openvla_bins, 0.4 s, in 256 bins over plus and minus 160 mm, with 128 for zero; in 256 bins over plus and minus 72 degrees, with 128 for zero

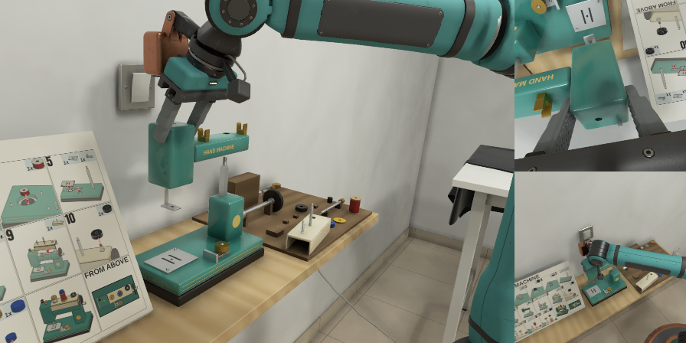R -129 -64 687, -45 75 49, -57 18 -80, 56. Base. Camera 405, 7 -96 -27

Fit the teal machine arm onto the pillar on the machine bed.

127 144 133 128 128 128 104 128 128 128
